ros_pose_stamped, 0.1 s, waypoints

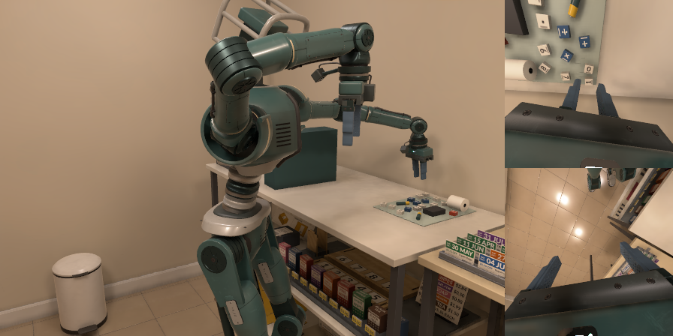R 343 -237 397, 0 0 -100, 0 100 0, 110. L 509 598 101, 11 9 -99, -63 77 0, 30. Base. Camera 470 -1189 562, -35 90 -24, 93 36 -2
right_pose: {position: {x: 0.3425, y: -0.2369, z: 0.3974}, orientation: {x: 0.000, y: 1.000, z: 0.000, w: 0.000}}
right_gripper: {position: 0.1100}
left_pose: {position: {x: 0.5093, y: 0.5977, z: 0.1015}, orientation: {x: -0.335, y: 0.940, z: 0.024, w: 0.068}}
left_gripper: {position: 0.0302}
base: {forward: 0.0000, left: 0.0000, turn_left: 0.000}

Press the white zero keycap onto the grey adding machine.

right_pose: {position: {x: 0.3424, y: -0.2370, z: 0.3974}, orientation: {x: 0.000, y: 1.000, z: 0.000, w: 0.000}}
left_pose: {position: {x: 0.5131, y: 0.5980, z: 0.0799}, orientation: {x: -0.344, y: 0.935, z: 0.027, w: 0.074}}
base: {forward: -0.0004, left: 0.0002, turn_left: 0.000}
